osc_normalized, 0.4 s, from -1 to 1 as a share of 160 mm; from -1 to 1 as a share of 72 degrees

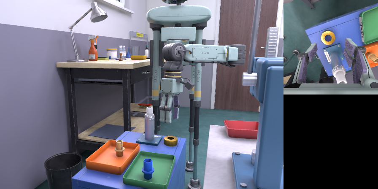R 737 -36 114, 9 -3 -100, 86 -50 9, 68. Camera 1540 -42 363, -97 -13 -20, -13 99 -1

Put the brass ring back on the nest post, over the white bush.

[-0.006, 0.001, -0.332, 0.008, 0.059, 0.206, -0.13]
